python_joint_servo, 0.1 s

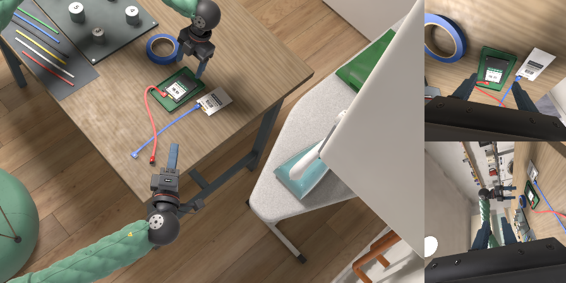R joints 76 -15 -64 61 -38 60 -160, 655 539 225, -61 79 0, 0 0 -100, 26. L joints 33 120 -49 100 127 -79 73, 432 824 98, 0 -26 -97, 100 -1 0, 75. Torso joints 477. Camera 1053 127 1438, -26 37 -89, 72 69 8
right.servo_j([1.319, -0.265, -1.115, 1.072, -0.669, 1.056, -2.789])
right.gripper.move(0.026)
left.servo_j([0.570, 2.086, -0.847, 1.740, 2.222, -1.372, 1.278])
left.gripper.move(0.075)
torso.move(0.477)

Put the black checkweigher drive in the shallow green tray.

right.servo_j([1.320, -0.266, -1.115, 1.071, -0.669, 1.056, -2.790])
left.servo_j([0.572, 2.092, -0.831, 1.731, 2.229, -1.395, 1.277])
